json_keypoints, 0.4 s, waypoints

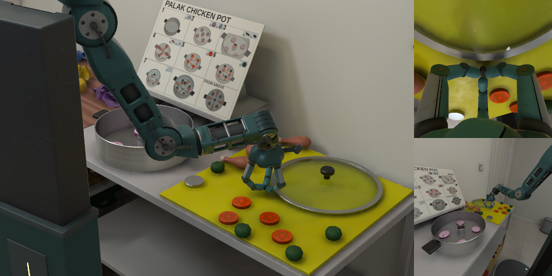R 462 -250 19, 0 0 -100, -97 -25 0, 10, tips 0 -14 135, 13 7 135, -10 6 134. Base. Camera -947 -932 978, 76 47 -46, 53 -85 1
{"arm": {"points": [462.2, -249.6, 139.2, 477.0, -246.0, 19.2, 447.8, -253.7, 19.2], "thumb": [0.0, -14.2, 135.3], "index": [12.5, 7.2, 135.4], "middle": [-10.1, 5.9, 134.0]}, "base": [0.0, 0.0, 0.000]}

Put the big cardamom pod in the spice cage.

{"arm": {"points": [458.7, -165.0, 150.8, 471.7, -161.8, 30.8, 446.0, -168.6, 30.8], "thumb": [0.0, -12.9, 134.6], "index": [10.1, 5.8, 133.7], "middle": [-10.9, 6.2, 134.2]}}
